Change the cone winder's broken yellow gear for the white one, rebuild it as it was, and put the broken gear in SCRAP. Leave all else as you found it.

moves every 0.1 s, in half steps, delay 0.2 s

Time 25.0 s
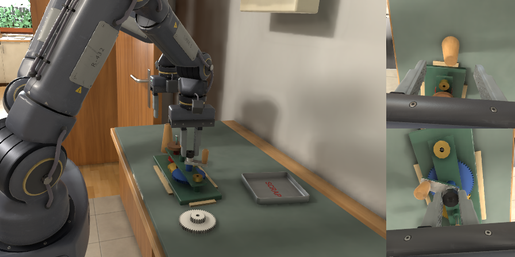C520 R502593453500600500411500455022e472492393 L483584509500600500593500536070e410494509

R499498496500374500500
R499498496500376500500
R499498496500374500500
R499498496500376500500
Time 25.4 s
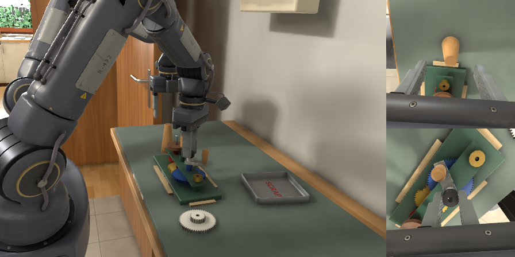C520 R502593453500600500479500402022e477494389 L483584509500600500593500536070e410494509

R499498496500376500500
R499498496500374500500
R499498496500382500500
R499498496500428500500
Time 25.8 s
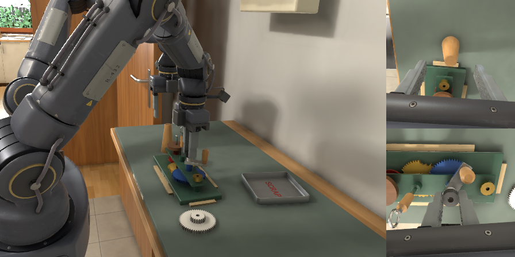C520 R502593453500600500564500423022e483497385 L483584509500600500593500536070e410494509

R499498496500472500500
hold
hold
R499498496500502500510
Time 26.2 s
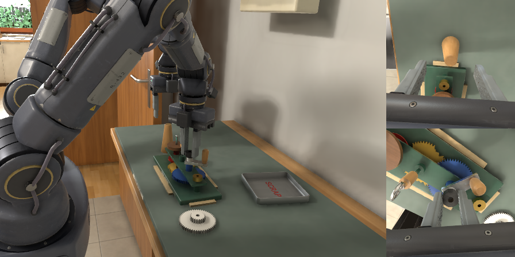C520 R502593453500600500586500448022e485499384 L483584509500600500593500536070e410494509

R499498496500502500509
hold
hold
R498500499500510500500
R498500499500550500500
